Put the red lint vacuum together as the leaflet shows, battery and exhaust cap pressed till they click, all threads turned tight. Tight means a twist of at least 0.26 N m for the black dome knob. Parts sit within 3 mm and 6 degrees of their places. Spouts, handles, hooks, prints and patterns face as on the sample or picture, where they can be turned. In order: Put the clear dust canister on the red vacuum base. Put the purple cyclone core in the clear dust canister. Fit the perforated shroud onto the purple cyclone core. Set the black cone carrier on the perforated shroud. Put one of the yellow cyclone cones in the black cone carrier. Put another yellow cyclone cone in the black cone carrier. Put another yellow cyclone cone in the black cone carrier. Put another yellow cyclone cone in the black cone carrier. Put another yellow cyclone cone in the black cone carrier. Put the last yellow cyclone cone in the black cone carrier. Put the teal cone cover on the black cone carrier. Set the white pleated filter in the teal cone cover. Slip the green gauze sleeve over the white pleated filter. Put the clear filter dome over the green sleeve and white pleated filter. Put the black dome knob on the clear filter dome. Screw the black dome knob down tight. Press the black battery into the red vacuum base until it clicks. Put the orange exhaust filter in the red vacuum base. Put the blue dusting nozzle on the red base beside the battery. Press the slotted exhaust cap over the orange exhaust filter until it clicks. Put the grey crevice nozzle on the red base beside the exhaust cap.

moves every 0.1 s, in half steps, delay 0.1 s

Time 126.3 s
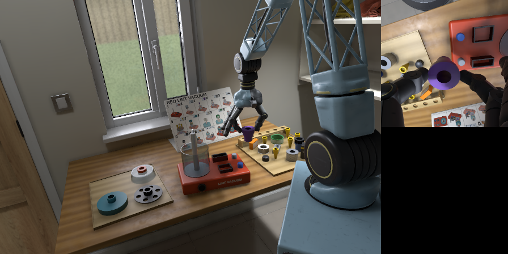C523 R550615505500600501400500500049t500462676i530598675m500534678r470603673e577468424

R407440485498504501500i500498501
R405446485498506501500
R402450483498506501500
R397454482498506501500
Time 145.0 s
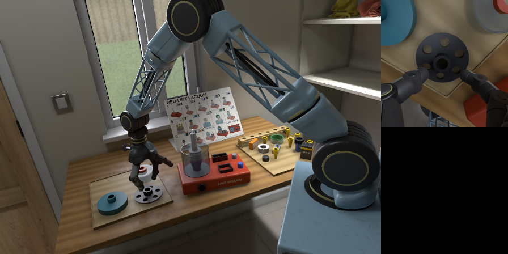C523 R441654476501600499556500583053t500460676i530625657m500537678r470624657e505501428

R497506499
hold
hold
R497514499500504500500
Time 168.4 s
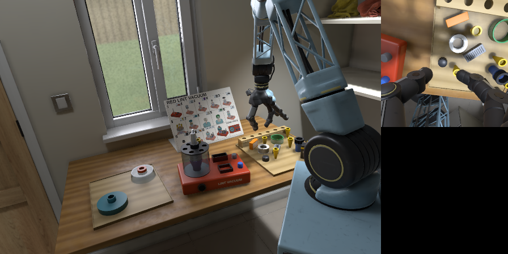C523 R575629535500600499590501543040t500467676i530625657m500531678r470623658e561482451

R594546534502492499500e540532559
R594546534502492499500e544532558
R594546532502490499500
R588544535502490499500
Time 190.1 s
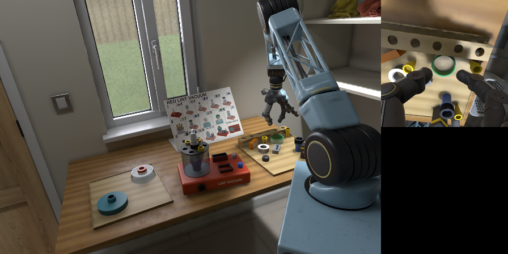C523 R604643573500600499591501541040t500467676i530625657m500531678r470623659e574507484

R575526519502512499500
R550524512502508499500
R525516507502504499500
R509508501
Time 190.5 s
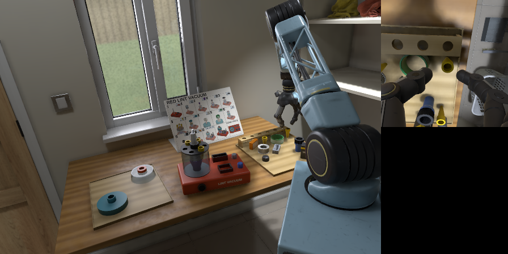C523 R621649577500600500595500532040t500467676i530625657m500531678r470623659e583515490

hold
hold
hold
hold
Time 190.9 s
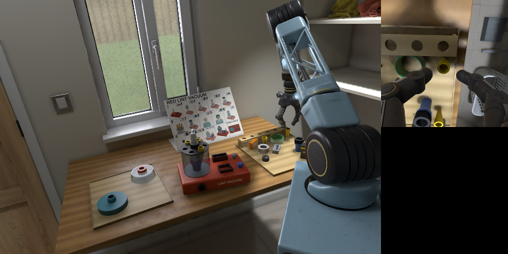C523 R622650577500600500595500532040t500467676i530625657m500531678r470623659e583515490

R496514502
R494530500t500502500m500498500r500502498
R496538500t500505500m500495500
R498532501t500509500m500491500
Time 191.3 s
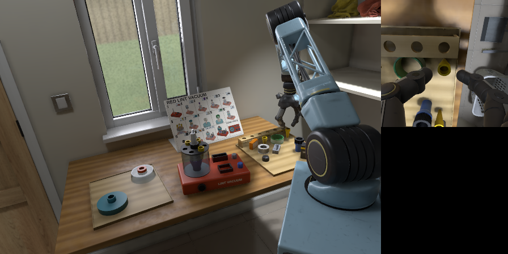C523 R621653578500600500595500532040t500467676i530625657m500531678r470623659e582516491

R499520498t500511500m500489500
Rt500502499m500497499
Rt500505499i500496504m500493498r500501499
R500498500t500506498i500493506m500489496r500496503
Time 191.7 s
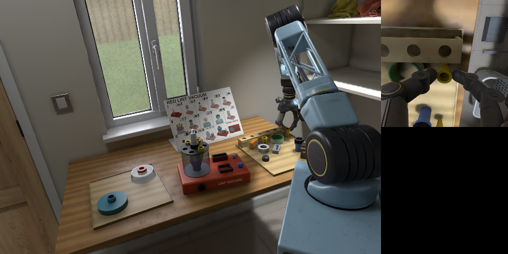C523 R621657578500600500595500532023t500476676i530625657m500522678r470622660e583519493

Rt500508498i500493506m500488496r500492506
Ri500492506r500492506
R500496500i500492506m500490497r500495504
R499480498i500492506r500498501
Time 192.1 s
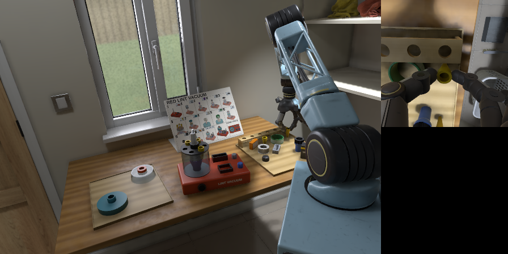C523 R621657578500600500595500532021t500476675i530618663m500521677r470611668e583519493

R496460495500498500500i500492505
R482440488500494500500i500492505
R468430481500490500500i500492505r500496502
R446426470500482500500i500492505r500494504
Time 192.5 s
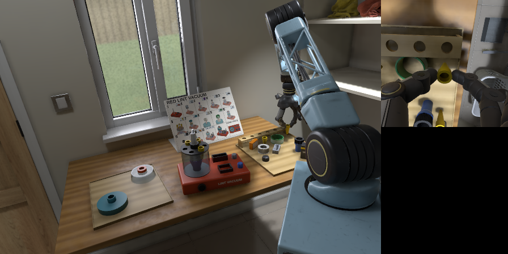C523 R618648576500600500594500535021t500477675i530607670m500521678r470608670e580511487

R432430457498476501500i500492504r500493504
R422432453498472501500
R419434451498472501500
R419436451500472500500i500496501r500498501
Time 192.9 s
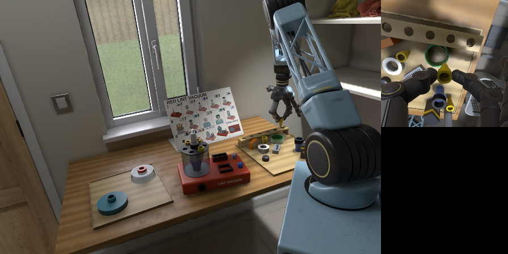C523 R606635569500600500588500548021t500477675i530598675m500521678r470601674e576501478

R419436451497472499500
R422436453497472499500
R422436453498474501500e489452433
R421436451498474501500
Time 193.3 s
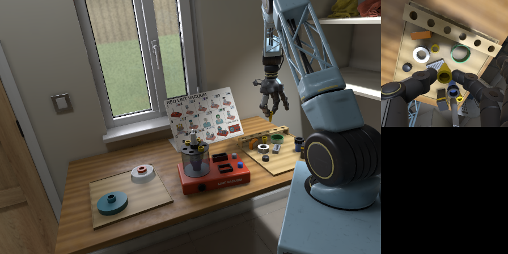C523 R588620558500600500575500567021t500477675i530594676m500521678r470600675e570486460

R421436451498472501500
R417440452498472501500
R419442451498472501500
R416446450500470500500
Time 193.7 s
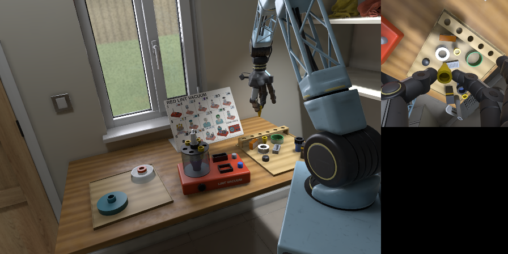C523 R573609549500600500562500578021t500477675i530594676m500521678r470600675e568480449

R416452449498470501500
R413456447498470501500
R414460449498470501500
R413464447500470500500
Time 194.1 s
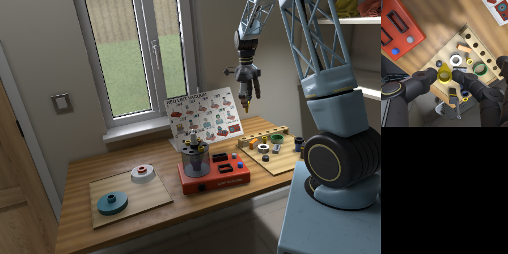C523 R555599538500600500544500590021t500477675i530594676m500521678r470600675e567474437

R412466446500470500500
R410470445498470501500
R410476445497468499500
R407482443497468499500
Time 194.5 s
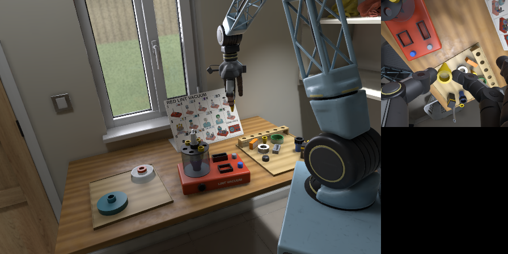C523 R537591527500600500523500597021t500477675i530594676m500521678r470600675e566470427

R404484442498468501500
R404486442501468502500
R404488442500466500500
R404492442498466501500
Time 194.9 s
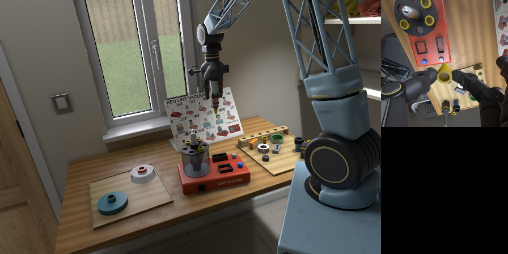C523 R515588514501600500497500600021t500477675i530594676m500521678r470600675e563469420

R404492442498468501500
R407494443498468501500
R412498444500468500500
R422516453501474502500
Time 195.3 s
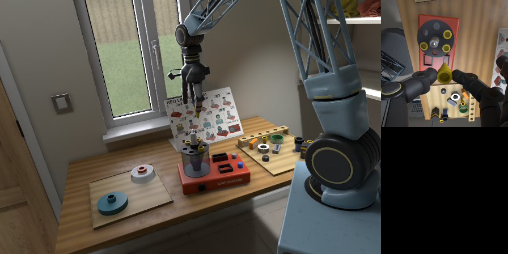C523 R495586502501600500473500596021t500477675i530594676m500521678r470600675e559469419

R437534463499480503500
R460558476498486501500
R474580485500490500500
R488590492
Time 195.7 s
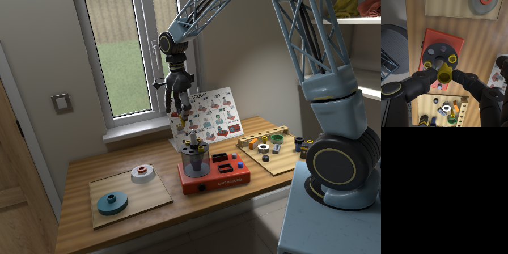C523 R484593495501600500461501592021t500477675i530594676m500521678r470600675e554471420

R497588497
R502570499
R502548499
R502522499e499504513
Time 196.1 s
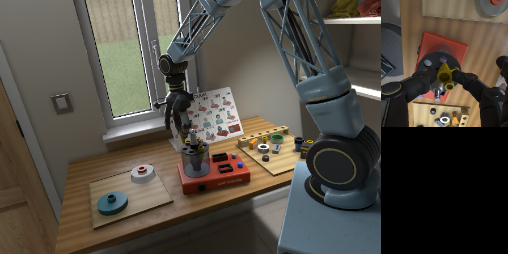C523 R482612494501600500459500591021t500477675i530594676m500521678r470600675e547475427

R500508500
hold
hold
hold
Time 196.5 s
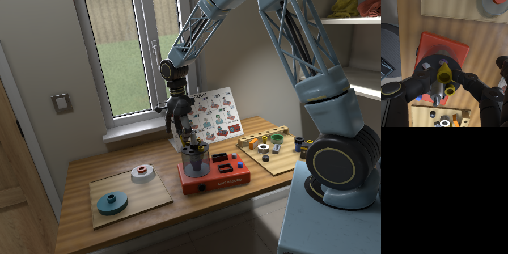C523 R482614494501600500459500591021t500477675i530594676m500521678r470600675e547475428

hold
R504502498
R505504496
R505506496
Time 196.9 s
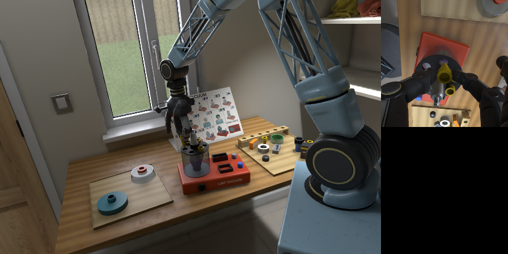C523 R483614494501600500459500591021t500477675i530594676m500521678r470600675e548475428

R502508499
R500514500
R500520500
R500526500
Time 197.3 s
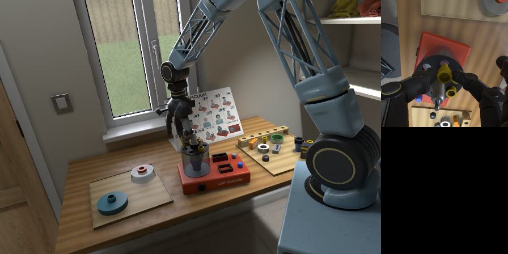C523 R483616494501600500459500591021t500477675i530594676m500521678r470600675e547475428

R500530500
R500530500
R502522499
R500510500
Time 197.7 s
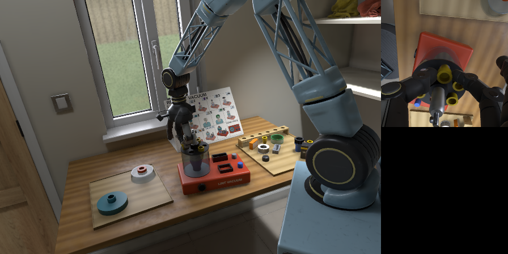C523 R483622494501600500459500591021t500477675i530594676m500521678r470600675e545477431

R500502500
hold
hold
R500504500t500503499m500495498
R500506500t500501500m500499500
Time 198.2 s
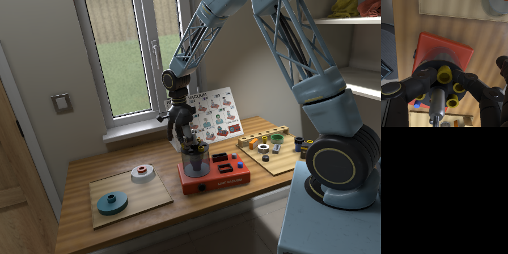C523 R483623494501600500459500591021t500477675i530594676m500521678r470600675e544478431

Rt500499500m500501500
Rt500499500
Rt500498500m500501500
Ri500502499m500501500r500502499
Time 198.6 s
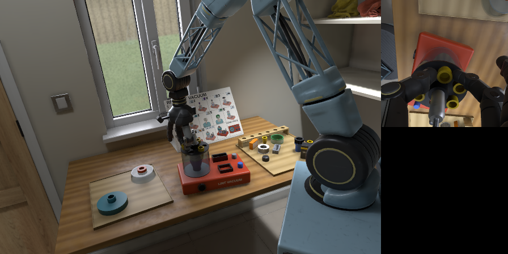C523 R483624494501600500459500591024t500475676i530594676m500523678r470600675e544478432

Rt500497500m500503500
hold
Rt500499500i500513494m500500499r500511493
R500488500t500497500i500516491m500503500r500514491
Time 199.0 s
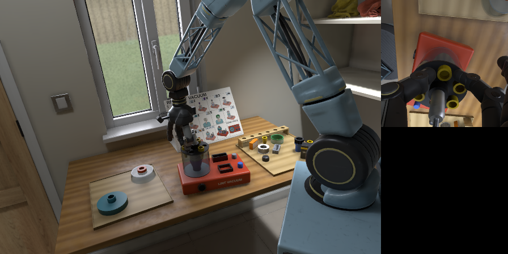C523 R483624494501600500459500591029t500473676i530598674m500525678r470603673e544478432

R500468500t500495500i500520488m500505500r500518487
R500440500t500495500i500517488r500514490
R500418500t500496500i500513490m500504500r500510492
R508410503500496500500i500508494r500506495
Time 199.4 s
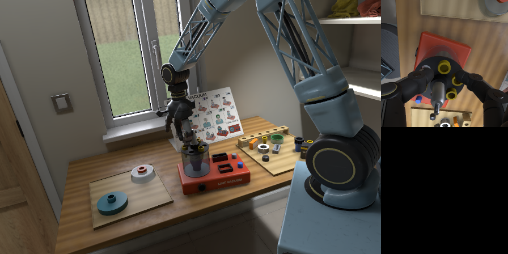C523 R483613494500600500459500591038t500468676i530620661m500530678r470621660e548474427

R518414512500492500500i500505496m500501500
R535432522499486498500r500502498
R550454531500480496500
R566474544502472495500
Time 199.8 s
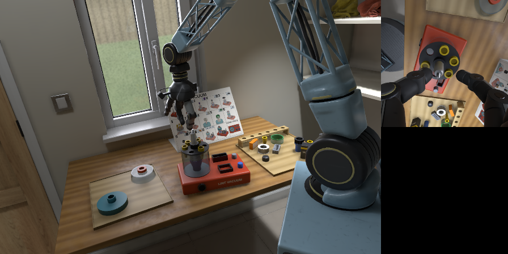C523 R488599497501600501452500588040t500467676i530624657m500531678r470624657e554471423

R578488552504466494500
R586498555504464494500
R588502556504464494500
R588506556504464494500
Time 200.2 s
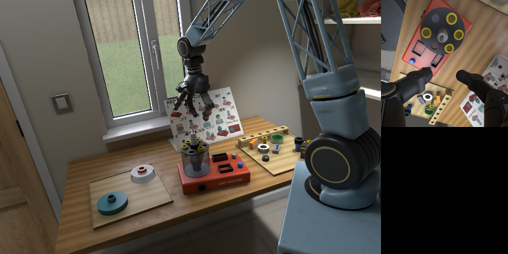C523 R504597507504600503432500573040t500467676i530625657m500531678r470625657e560470423

R590510555505464496500
R588516554507464495500
R585520553507466495500
R582528550507466495500
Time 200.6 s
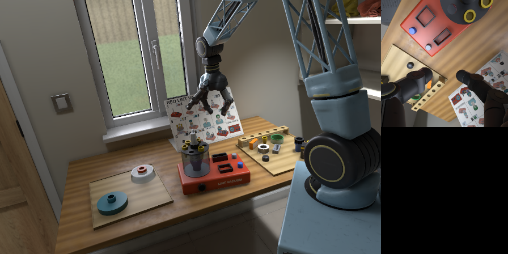C523 R525600520505600508414500551040t500467676i530625657m500531678r470625657e566470426

R582534550506466498500
R582540550506466498500
R579546549507468497500
R576554548507470497500
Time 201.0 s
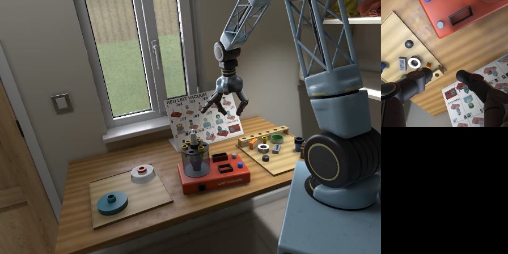C523 R540607530504599512405500531040t500467676i530625657m500531678r470625657e569471431

R576560546506470498500
R576564546506470500500
R573570545506470500500
R572572544506470500500
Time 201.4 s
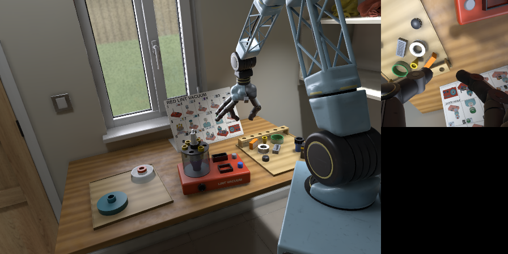C523 R556620539502599517400500509040t500467676i530625657m500531678r470625657e573474441

R573572545506470500500
R574572547507470501500
R573572545507470501500
R570568542507472501500
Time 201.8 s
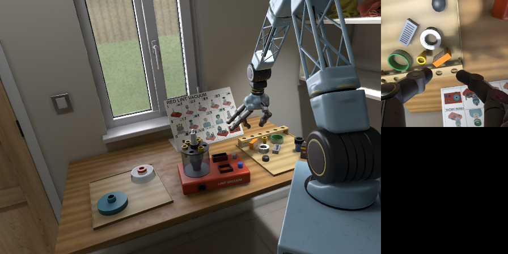C523 R573637550497598521401500484040t500467676i530625657m500531678r470625657e586484458

R564562540507474501500
R552552530504480500500
R534540520504486500500
R515524509
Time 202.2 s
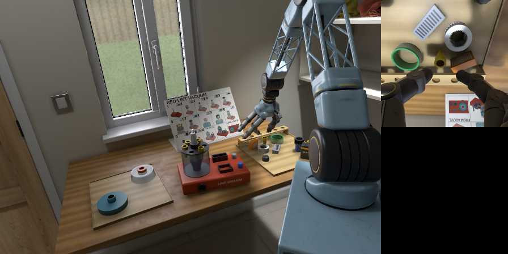C523 R584648557493597523405500469040t500467676i530625657m500531678r470625657e599492468

hold
R500500500500500500500
hold
hold
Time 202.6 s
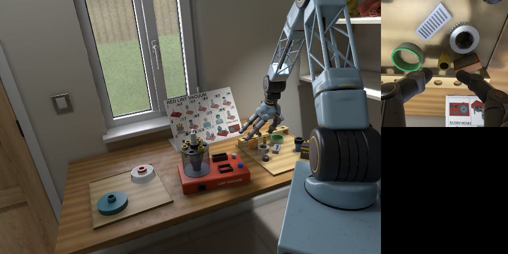C523 R584650557492597523405500468040t500467676i530625657m500531678r470625657e600492469

R500510500
R503526501
R503536501t500504500m500497500
R503536501t500507500m500493500
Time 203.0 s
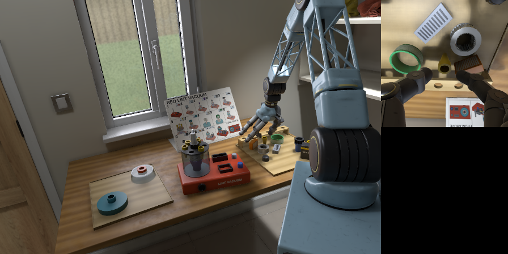C523 R585653557493597523405500468040t500467676i530625657m500531678r470625657e600494470

R500524500t500510500m500490500
R500510500m500493500
Rt500503499i500498502m500496499r500498502
R499500498t500501500i500499500m500499500r500501500
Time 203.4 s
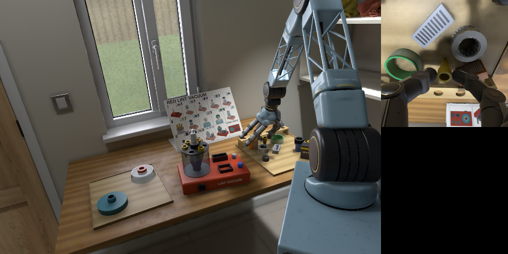C523 R585657558493597523405500468023t500476676i530625657m500523678r470624657e600497474

Rt500502499i500499501m500495498r500499501
Rt500506498i500495504m500491497r500495504
Rt500508498i500492506m500488496r500491508
R500486500r500491507
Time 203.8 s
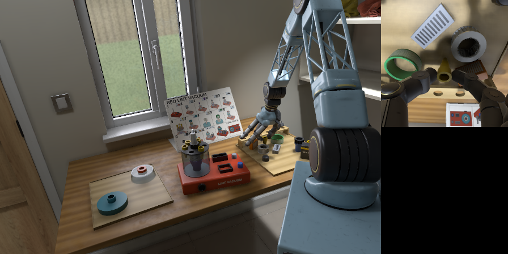C523 R585657557493597523405500468022t500476675i530622659m500521677r470619662e600497474

R500466500i500492506m500490497r500493505
R497440497i500492505r500494504
R490420491500504500500i500492505r500493504
R474416480500508500500t500506498i500492505m500489497r500493504
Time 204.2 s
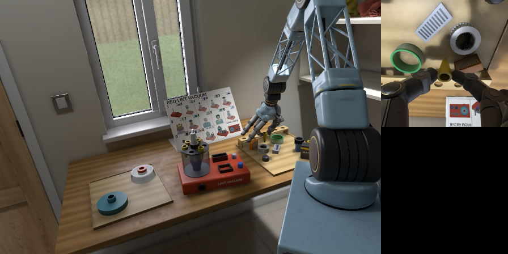C523 R584649557493597523405500468021t500477675i530611667m500521677r470610668e600493470

R456424468500514500500i500492505r500493504
R438440456498520501500i500493504r500492504
R425454445498524501500i500492504e448460444
R416464438500526500500i500493504m500489496r500494503e458466446
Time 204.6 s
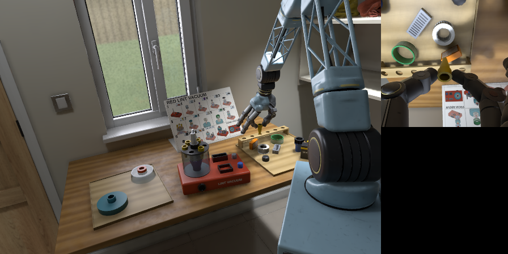C523 R574634550495597524402500480021t500477675i530602672m500521678r470601673e592483457

R411468433500530500500i500494503r500494502e461470447
R406468431498530501500e464474450
R408468430498530501500e470476454
R409468432498530501500e468480455
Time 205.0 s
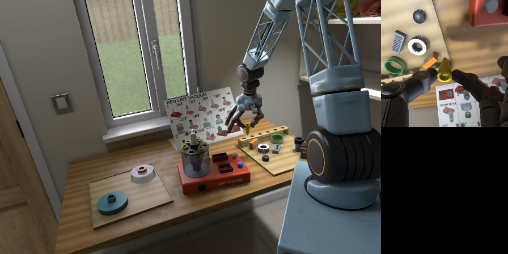C523 R556627536500597525400500501021t500477675i530596675m500521678r470594676e583476445

R409468432498532501500e459482454
R406470431498530501500e455484454
R409468432498530501500e457486455
R409468432498530501500e463490459
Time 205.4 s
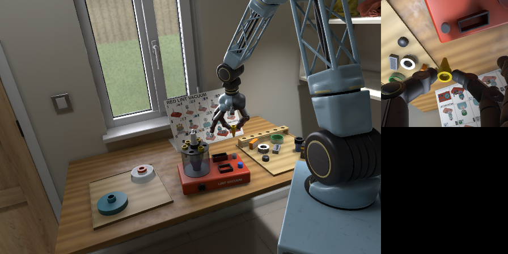C523 R537620522506597524403500522021t500477675i530596675m500521678r470594676e575472435

R409468432498530501500
R407468433498530501500
R407468433498530501500
R413474437498530501500
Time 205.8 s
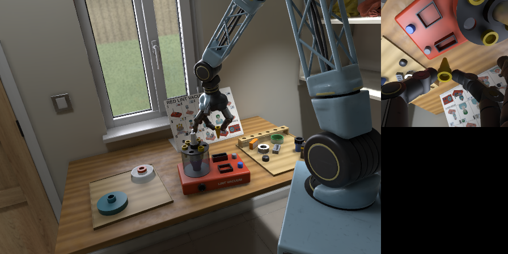C523 R518613508510597522410500543021t500477675i530596675m500521678r470594676e568470427

R424482443498526501500
R444496458498518501500
R469516478498510501500
R491522493
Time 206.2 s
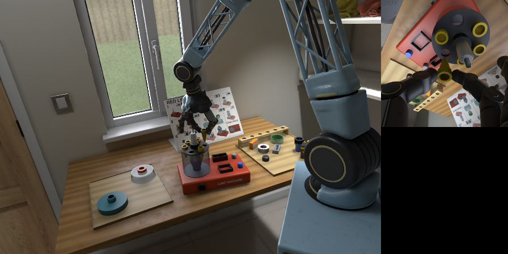C523 R503611497514597520418500557021t500477675i530596675m500521678r470594676e562470424

R500514500
hold
hold
R501502502
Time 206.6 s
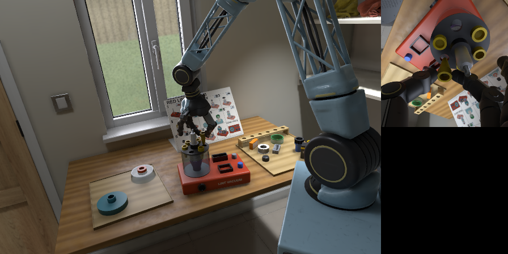C523 R503613497514597519419500558021t500477675i530596675m500521678r470594676e560471425

R503504501
R503510501
R502516499
R500520500
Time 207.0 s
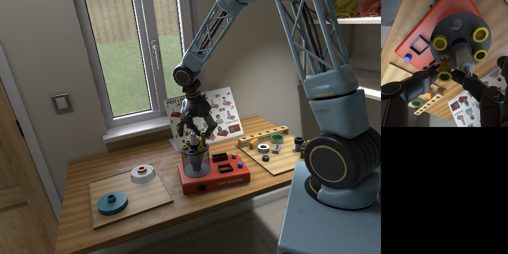C523 R503615497514597519419500558021t500477675i530596675m500521678r470594676e559471426

R500520500
R500520500
R499518498
R499510498
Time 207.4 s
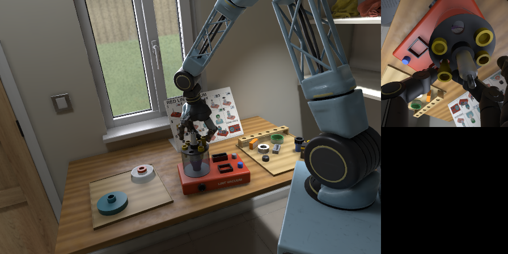C523 R503619497514597519419500558021t500477675i530596675m500521678r470594676e558472428

hold
hold
R502504499t500504498i500499501m500492497
R500506500t500502499i500499500m500497499
R500504500t500499500i500500499m500501500
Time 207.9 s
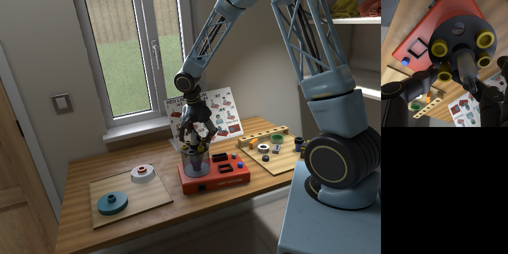C523 R503620497514597519419500558021t500477675i530596676m500521678r470594676e557472429

Ri500501500
Rt500499500i500501500m500501500
Rt500499500m500501500
Rt500496500i500503498m500503500r500504498
hold
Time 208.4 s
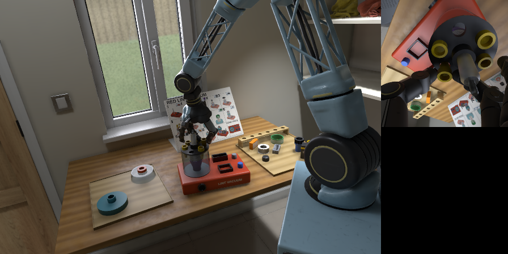C523 R503621497514597519419500558025t500475675i530596676m500523678r470594676e557473429

Ri500509495r500510496
Ri500514492r500514493
Ri500520488m500501500r500520488
Ri500517489r500518488
